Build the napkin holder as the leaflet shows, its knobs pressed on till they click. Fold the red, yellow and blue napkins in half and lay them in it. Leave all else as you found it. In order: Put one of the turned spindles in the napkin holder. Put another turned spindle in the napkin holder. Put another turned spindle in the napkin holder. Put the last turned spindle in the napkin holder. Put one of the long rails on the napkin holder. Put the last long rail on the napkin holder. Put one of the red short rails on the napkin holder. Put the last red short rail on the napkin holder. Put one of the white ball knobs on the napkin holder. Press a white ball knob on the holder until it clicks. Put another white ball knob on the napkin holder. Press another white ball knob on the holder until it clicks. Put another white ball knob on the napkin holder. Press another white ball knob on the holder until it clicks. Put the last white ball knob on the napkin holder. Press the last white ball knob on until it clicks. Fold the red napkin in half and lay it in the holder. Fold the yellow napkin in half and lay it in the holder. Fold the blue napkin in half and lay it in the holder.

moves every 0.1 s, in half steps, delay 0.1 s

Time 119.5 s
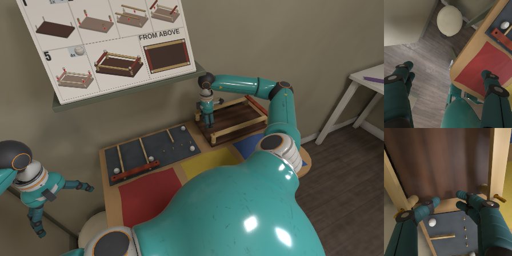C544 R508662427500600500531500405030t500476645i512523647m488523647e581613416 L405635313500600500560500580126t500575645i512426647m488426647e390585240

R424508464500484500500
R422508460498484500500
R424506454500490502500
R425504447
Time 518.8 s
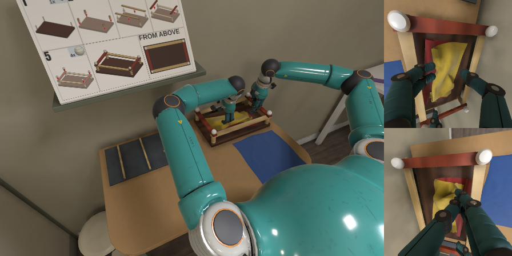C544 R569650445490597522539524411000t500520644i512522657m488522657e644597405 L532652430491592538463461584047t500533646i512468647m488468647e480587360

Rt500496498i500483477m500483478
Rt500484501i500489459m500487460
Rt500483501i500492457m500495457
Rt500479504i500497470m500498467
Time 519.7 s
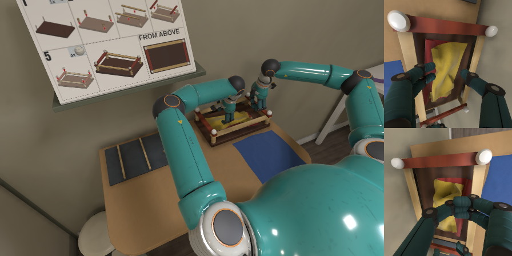C544 R569650445490597522539524411000t500525625i512516622m488516622e644597405 L532652430491592538463461584047t500533646i512468647m488468647e480587360

R498504504496500498500t500474519i500498489m500499492 L494508508t500495500i500505500m500505500
R498506506496500498500t500475520i500499489m500500492 L492510512t500494500i500505500m500505500
R496506506494500500500t500474520 L488514514t500494500i500505500m500505500
R496506506494500500500t500473520 L486516516t500494500i500505500m500505500
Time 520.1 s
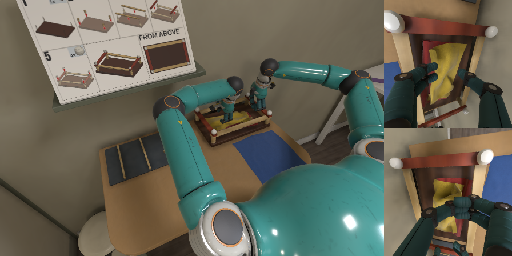C544 R569651446491598519539521411000t500525624i512516621m488516621e643598406 L530654432491592538463461584034t500526646i512474647m488474647e480589361

R496508508494500500500i500500489m500501492 L486518518t500494500i500505500m500505500
R496510510492500498500 L488518518t500494500i500505500m500505500
R494510510490500498500 L488518518t500494500i500505500m500505500
R494508510490498500500i500501489m500501492 L488518518496500500500t500494500i500505500m500505500
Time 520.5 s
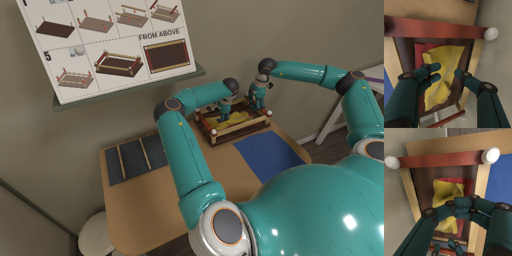C544 R568653448491599513540516410000t500525623i512517620m488516620e639599407 L528658436491592538463461584021t500519646i512480647m488480647e480592362

R496508510492498500500t500472521 L488520518490498500500t500495500i500505500m500505500
R496510510492500498500 L490520518488498498500t500495500i500505500m500505500
R496510510492500498500m500501492 L490520518488498498500t500495500i500506500m500505500
R494508508492500500500t500471522 L490522518488500498500t500495500i500506500m500505500
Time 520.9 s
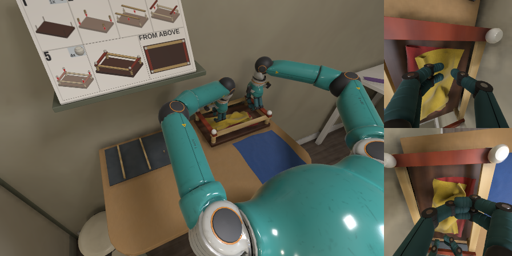C544 R567655450492599507540509409000t500526622i512517620m488517620e635601408 L525662440491595531461468586010t500512646i512486647m488486647e484597364

R496508508494500500500 L492520516488500498500t500495500i500506500m500505500
R498506508494500498500 L492518514488498498500t500495500i500506500m500505500
R498506506m500501492 L494518514490498498500i500506500m500505500
R498504504496500500500i500501489 L494514510494500498500m500505500
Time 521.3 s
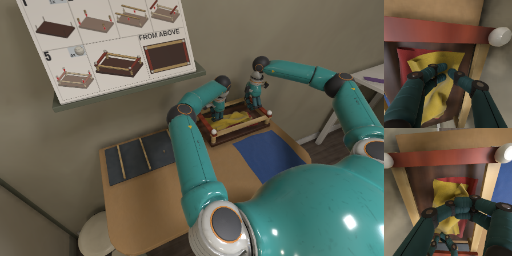C544 R566656451492600502541505409000t500526622i512517620m488517620e632602409 L523666443493597522460477589000t500507646i512492647m488491647e490602366

R498504502 L496508506496500500500t500497499i500503499m500503499
L500504502498500500500t500494497i500505498m500504498
Rt500471523m500501492 Lt500492496i500506497m500505497
Ri500500489 Lt500491496i500507497m500506498
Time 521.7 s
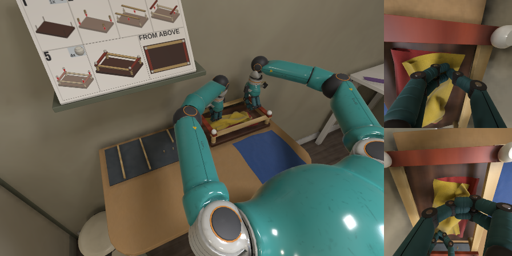C544 R565657452492600500541503409000t500526622i512518620m488517620e631602409 L523668444493598519460480589000t500504645i512495647m488495646e492603367

Rt500471523i500501489 Lt500497499i500503499m500502500
Rt500473521m500501492 Lt500499499i500502499m500501500
Rt500474520 Lt500499500i500501500m500500499
Rt500469523m500501492 Li500501499m500500499
Rt500471523 Lt500498499i500502499m500501499
Rt500473521i500501490 Li500502499m500501500
Rt500476521m500502492
Rt500470524m500501492 Lt500498499m500502500
Rt500473522
Rt500469523i500501490
Rt500469524
Rt500469523 Lm500501499
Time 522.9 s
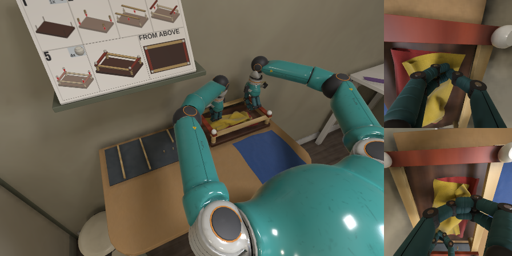C544 R565657452492600500541503409000t500527621i512519619m488518620e631602409 L523668444493598520460479589000t500504645i512495647m488495646e492603367

Rt500469524
Rt500469523
Rt500469524
Rt500469523
Rt500469524
Rt500466524i500504499m500504501
Rt500437532i500518517m500519518
Rt500416531i500543527m500544527
Rt500402521i500555523m500557523
Rt500426500i500548510m500544510
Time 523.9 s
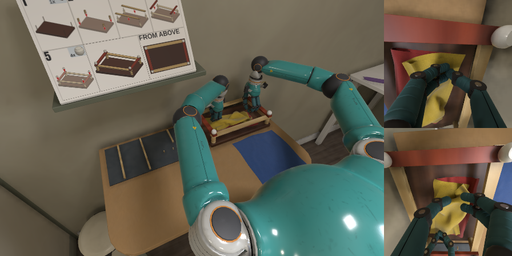C544 R565657452492600500541503409051t500475654i512542643m488543643e631602409 L523668444493598520460479589000t500504645i512495647m488495646e492603367

Rt500465490i500523500m500518500
Rm500507499
Rt500496498m500503499
Ri500499500m500502500
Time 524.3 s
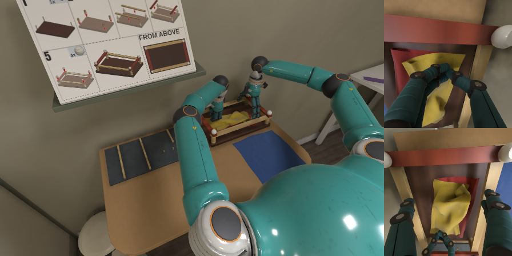C544 R565657452492600500541503409126t500423645i512577646m488576646e631602409 L523668444493598520460479589000t500504645i512495647m488495646e492603367

Rt500514506i500492503m500491503
Rt500548511i500471509m500478508
Rt500580504i500450510m500456510
Rt500597482i500450507m500447507
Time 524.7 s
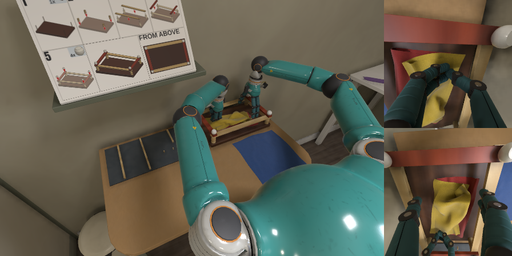C544 R565657452492600500541503409075t500463656i512554654m488557653e631602409 L523668444493598520460479589000t500504645i512495647m488495646e492603367

Rt500577473i500457501m500459503
hold
hold
Rt500507495i500486497m500487497
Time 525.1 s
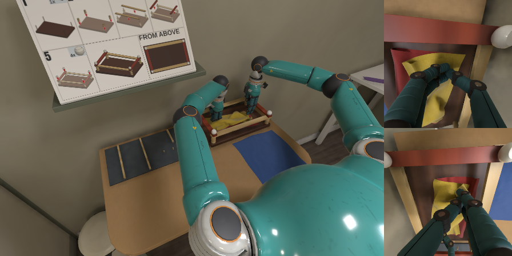C544 R565657452492600500541503409000t500524642i512525657m488526657e631602409 L523668444493598520460479589000t500504645i512495647m488495646e492603367

Rt500499498i500478486m500482486
Rt500486502i500483467m500483467
Rt500481502i500487456m500487456
Rt500481503i500497464m500493464
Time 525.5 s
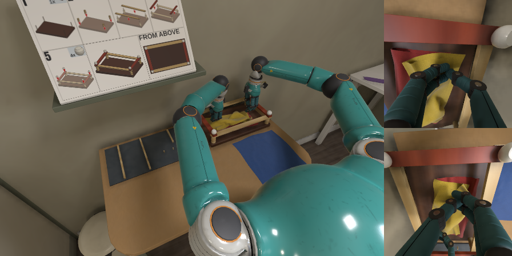C544 R565657452492600500541503409000t500521638i512509634m488512634e631602409 L523668444493598520460479589000t500504645i512495647m488495646e492603367

Rt500483506i500503477m500500478
Rt500481511i500501487m500498482
Rt500481513i500500489m500498485
Rt500478516i500499491m500497487
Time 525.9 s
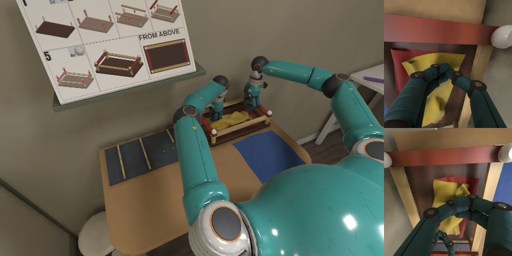C544 R565657452492600500541503409000t500527624i512516621m488518621e631602409 L523668444493598520460479589000t500504645i512495647m488495646e492603367

Rt500471519i500502500m500500497
Rt500449527i500518519m500514517
Rt500421527i500544527m500542527
Rt500409521i500559523m500556523
Rt500427505i500547510m500552510
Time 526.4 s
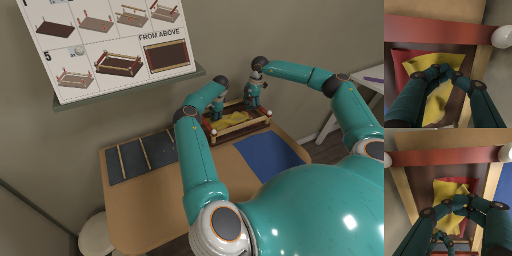C544 R565657452492600500541503409041t500480651i512539645m488538644e631602409 L523668444493598520460479589000t500504645i512495647m488495646e492603367

Rt500459492m500526499
Rt500482494i500508498
hold
Rt500502499i500499499m500496499
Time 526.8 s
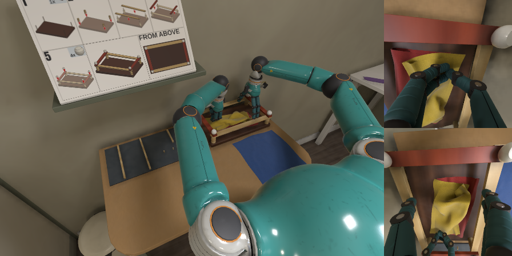C544 R565657452492600500541503409126t500425646i512573648m488576647e631602409 L523668444493598520460479589000t500504645i512495647m488495646e492603367

R500500502500500498500t500505500i500495500m500495500
R500498504502500496500i500495500
R500498504504500494500t500504500m500497500
Rt500503500i500497500m500497500
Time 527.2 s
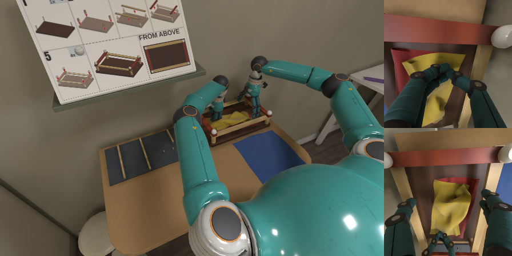C544 R566657452494600501541503409124t500429646i512570647m488570647e630602409 L523668444493598520460479589000t500504645i512495647m488495646e492603367

R500500502502500496500t500503500i500497500m500497500
R500498504502500494500t500503500i500496500m500497500
R500498504504500494500t500503499i500497499m500497499
R500500502504500494500t500503499i500497499m500497499
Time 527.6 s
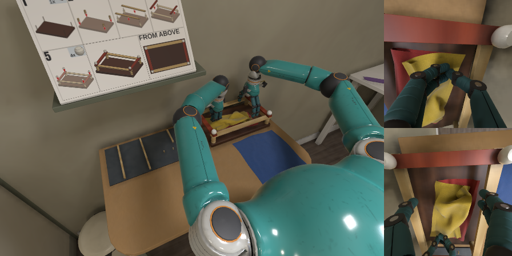C544 R566656453498600503541504409116t500433646i512566647m488566647e629601410 L523668444493598520460479589000t500504645i512495647m488495646e492603367

R500500502502502494500t500503500i500497500m500497500
R498498502502502496500t500503500i500495500m500495500
R498498502502500496500t500503500i500495500m500495500
R500500502504500494500t500503500
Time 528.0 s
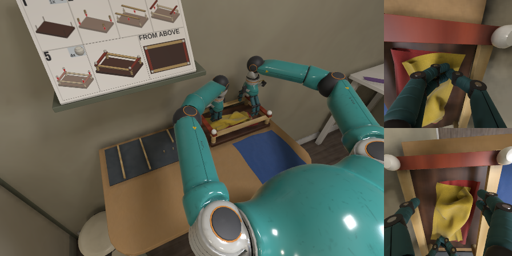C544 R566656454502600505540504409108t500437645i512562647m488562647e627601410 L523668444493598520460479589000t500504645i512495647m488495646e492603367

R500500504504500494500t500503500i500495500m500496500
R500498504502500496500t500503500i500495500m500495500
R500498502502500496500t500503500i500495500m500495500
R500500502502500494500t500503500i500495500m500495500
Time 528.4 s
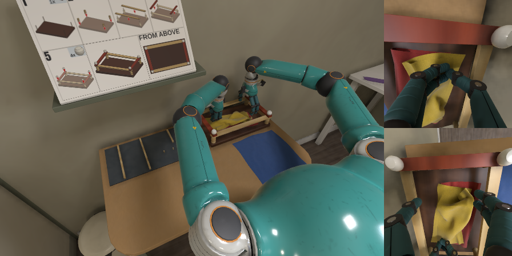C544 R566656454505600507540504409098t500440645i512556647m488556647e625600410 L523668444493598520460479589000t500504645i512495647m488495646e492603367

R500500502502500494500t500503500i500495500m500495500
R500500504504500494500t500504500i500495500m500495500
Rt500504500i500495500m500495500
R500500502502500496500t500504500i500495500m500495500
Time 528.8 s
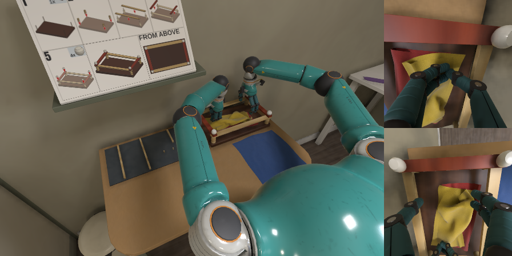C544 R566656455509599509541504409091t500444645i512551647m488551647e624600410 L523668444493598520460479589000t500504645i512495647m488495646e492603367

R500498502502500494500t500504500i500495500m500495500
R498500502504500494500t500504500i500495500m500495500
R498500502504500494500t500504500i500495500m500495500
R500500502t500504500i500495500m500495500
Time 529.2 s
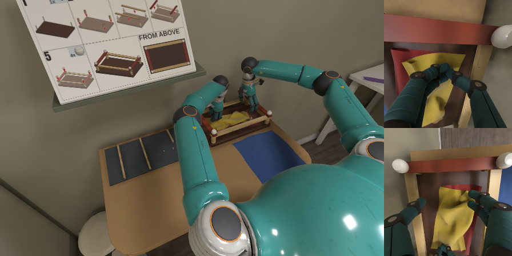C544 R566656455514598511541505409079t500449645i512545647m488545647e621599410 L523668444493598520460479589000t500504645i512495647m488495646e492603367

R500502504502502496500t500504500i500495500m500495500
R500504502504502494500t500504500i500495500m500495500
R500502502t500504500i500495500m500495500
R500502502502500496500t500504500i500495500m500495500
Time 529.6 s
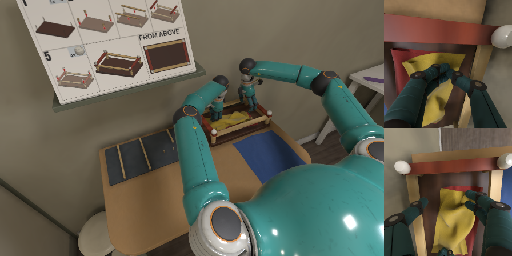C544 R566656456517598513540505409069t500453645i512539647m488540647e620599410 L523668444493598520460479589000t500504645i512495647m488495646e492603367

R500506502t500505500i500495500m500495500
R500508502t500505500i500495500m500495500
R502510502t500505500i500495500m500495500
R502510500t500505500i500495500m500495500
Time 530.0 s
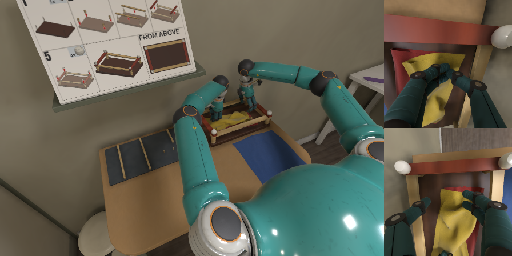C544 R566657456519597514540505409060t500458645i512535647m488535647e619600410 L523668444493598520460479589000t500504645i512495647m488495646e492603367

R500512500t500505500i500495500m500495500
R500512502t500505500i500495500m500495500
R500512502t500505500i500495500m500495500
R500512500t500505500i500495500m500495500
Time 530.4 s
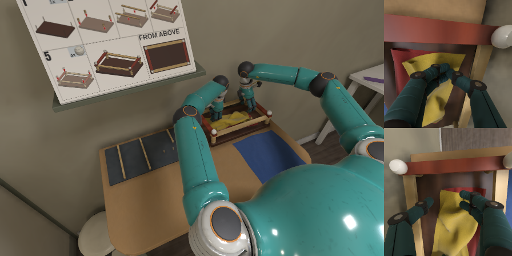C544 R566660457519597514540505409048t500464645i512529647m488529647e619601410 L523668444493598520460479589000t500504645i512495647m488495646e492603367

R500514500t500505500i500495500m500495500
R500514500t500505500i500495500m500495500
Rt500505500i500495500m500495500
R500502500t500505500i500495500m500495500
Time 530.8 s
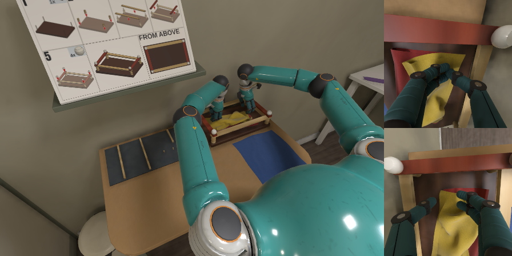C544 R566663457519597513540505409037t500469645i512523647m488524647e619602410 L523668444493598520460479589000t500504645i512495647m488495646e492603367

Rt500505500i500495500m500495500
Rt500505500i500495500m500495500
Rt500505500i500495500m500495500
Rt500505500i500495500m500495500
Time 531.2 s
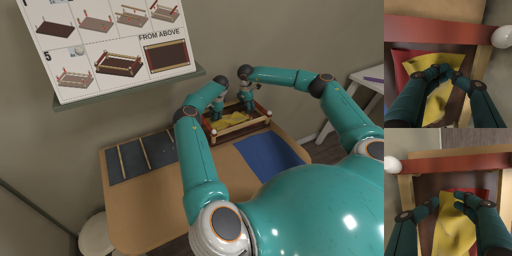C544 R566663457519597514540505409026t500475645i512518647m488518647e619603410 L523668444493598520460479589000t500504645i512495647m488495646e492603367

Rt500505500i500495500m500495500
Rt500505500i500495500m500495500
Rt500505500i500495500m500495500
Rt500505500i500495500m500495500
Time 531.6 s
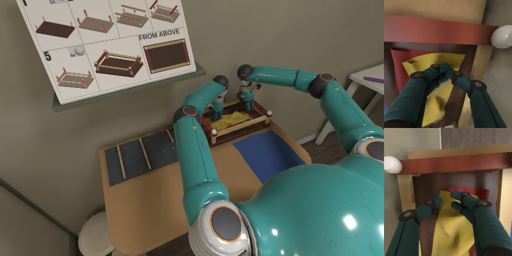C544 R566663457519597514540505409014t500481645i512512647m488512647e619603410 L523668444493598520460479589000t500504645i512495647m488495646e492603367

Rt500505500i500495500m500495500
Rt500505500i500495500m500495500
Rt500505500i500496500m500496500
R500502500t500505500
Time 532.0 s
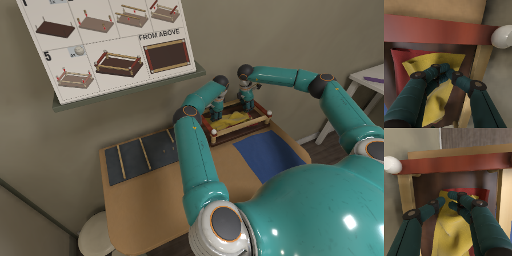C544 R566663457519597514540505409003t500487645i512507647m488507647e619603410 L523668444493598520460479589000t500504645i512495647m488495646e492603367

R500506500t500505500
R498510500t500505500 L500504502
R498512500t500502499i500497499m500497499 L500506502
R498514500t500506497i500494497m500494497 L500506500
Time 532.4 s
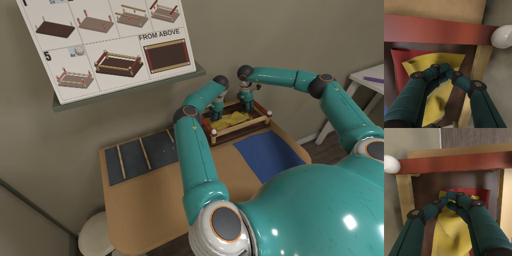C544 R566664457519597513540505409000t500493645i512504647m488505647e619603410 L523668444493598520460479589000t500504645i512495647m488495646e492603367

R498512500t500509495i500492496m500492496 L500506500
R498512500i500492496m500492496 L500506500t500493497i500505497m500504498
R500510500t500502499i500498499m500498499 L500506500t500488495i500509496m500508497
R500510498t500501500i500499500m500499500 L500506500t500488494i500510496m500509497
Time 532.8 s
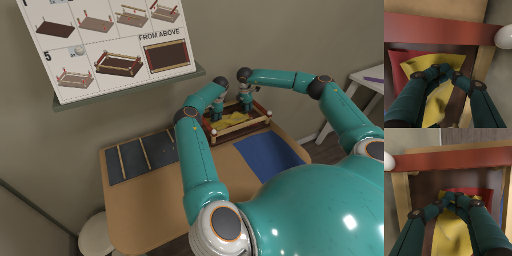C544 R566667457519597513540505408000t500495644i512502646m488502645e619605411 L523670444493598520460479589000t500503645i512496646m488495646e492604367

R500510498t500502499i500497499m500497499 L500506500t500489494i500509496
R500508500t500507497i500493498m500493498 L500506500m500508496
R498504500t500511495i500490496m500490496 Li500509496
R498502500
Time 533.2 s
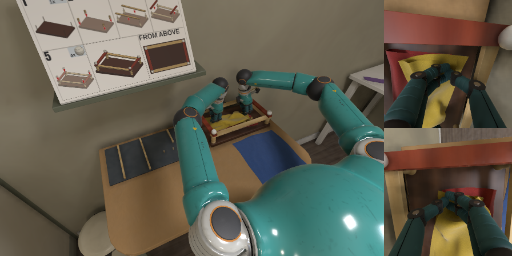C544 R566669457519597513540505408000t500494645i512502646m488502646e619605411 L523671444493598520460479589000t500502644i512496646m488496646e492605367

Ri500491496
Rt500510495
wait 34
R500502500
hold
R500504500 L500502500
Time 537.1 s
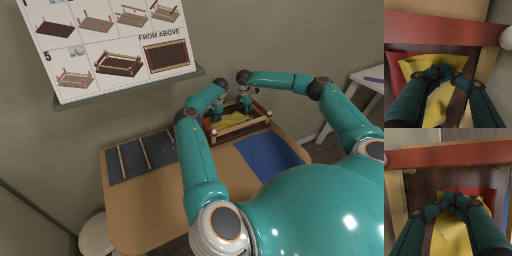C544 R565669457519597513540505408000t500495644i512500646m488501646e618606411 L523671444493598520460479589000t500502644i512496646m488496645e492605367

R500504500
hold
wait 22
R502502502
R504502504
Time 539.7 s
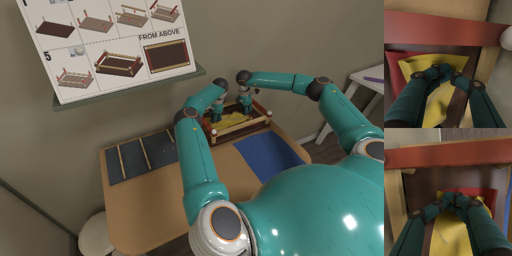C544 R565670457519597513540505408000t500495644i512500646m488501646e618606411 L523671444493598520460479589000t500502644i512496646m488496645e492605367

R506502506
R504502506
R504502506
R504502506
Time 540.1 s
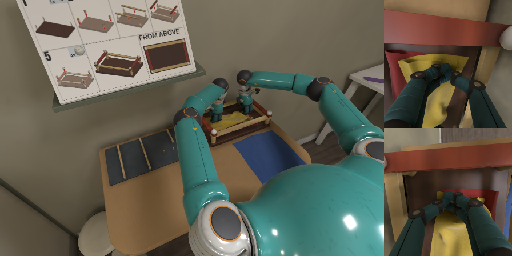C544 R566670458518597513540505409000t500495644i512500646m488500646e619606411 L523671444493598520460479589000t500501644i512496646m488496645e492605367

R506500506
R506502506
R504502506
R504502506
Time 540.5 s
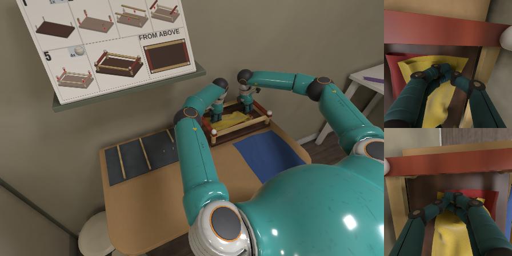C544 R567670459518597513540505408000t500495644i512500646m488500646e619606411 L523671444493598520460479589000t500501644i512496646m488496645e492605367

R504502504
R504502504
Rm500492496
R502502502
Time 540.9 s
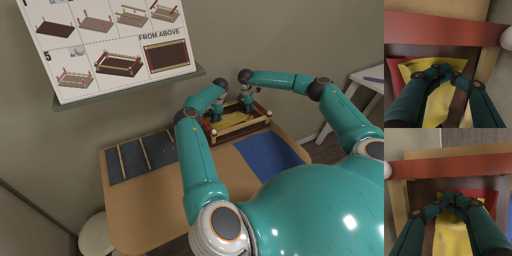C544 R568670460518597513540505408000t500495644i512500646m488500646e619606411 L523671444493598520460479589000t500501644i512496646m488496645e492605367

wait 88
R500500500
R500492500498498500500
R498484500496498500500
R498478498496500502500
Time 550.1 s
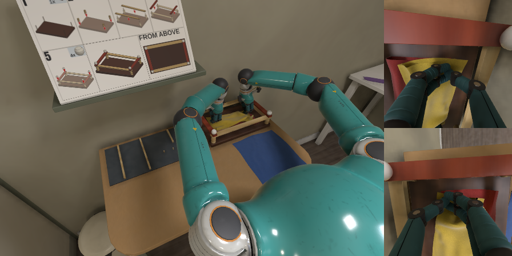C544 R568669460518597513541504409000t500495644i512500646m488500646e619606411 L523671444493598520460479589000t500501644i512496646m488496645e492605367

R498476496496500502500
R498476494494500502500
R496478492490500502500
R496480488486500504500t500504498i500498498m500499499 L500502500
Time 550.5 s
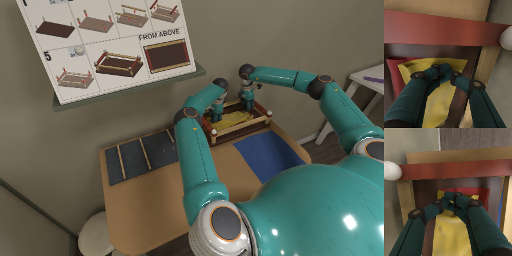C544 R568664459517598509541501409000t500495644i512500646m488500646e618604410 L523671444493598520460479589000t500501644i512496646m488496645e492605367

R498480482484502504500t500500501i500502500m500502500
R497480480482502504500t500499500i500502500m500502500
R497482480482502504500t500500499
R497486478482500504500 L500500500
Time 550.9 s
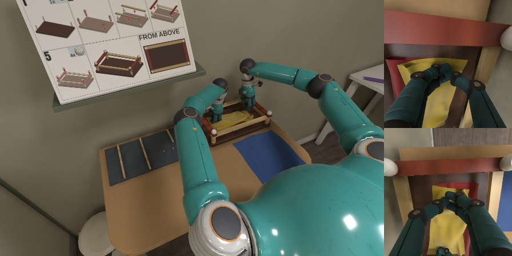C544 R567659455514599496540491409000t500494645i512503646m488503646e617603410 L523671444493598520460479589000t500501644i512496646m488496645e492605367

R499490476482500504500t500501499i500499499
R501498474482502502500t500502500m500499500
R505504474482504500500
R503504478486502500500i500499500
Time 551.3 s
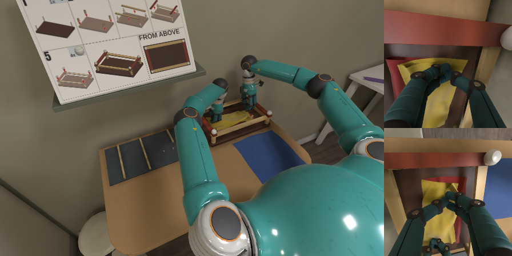C544 R567658450511598485540482410000t500494644i512503646m488503646e617603410 L523671444493598520460479589000t500501644i512496646m488496645e492605367

R504504482488500500500
R502502488
hold
hold
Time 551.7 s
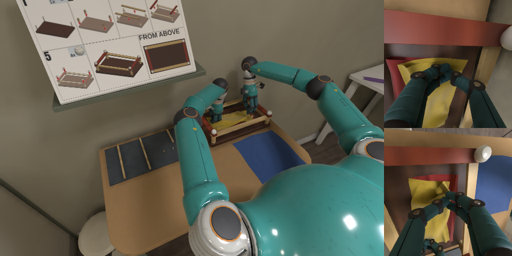C544 R568658445511597476539474412000t500494645i512503646m488503646e618604411 L523671444493598520460479589000t500501644i512496646m488496645e492605367

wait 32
R500508500
R500514500
R502516498
R502516498
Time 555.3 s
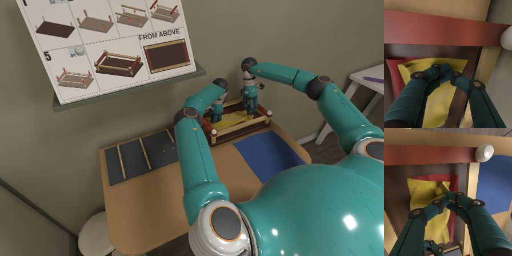C544 R568660445511597476539474412000t500494645i512503646m488503646e618605411 L523671444493598520460479589000t500501644i512496646m488496645e492605367

R500516500t500503499i500495499m500495499
R500516500t500508496i500491497m500491497
R500516498t500511494i500489495m500489495
R502516498
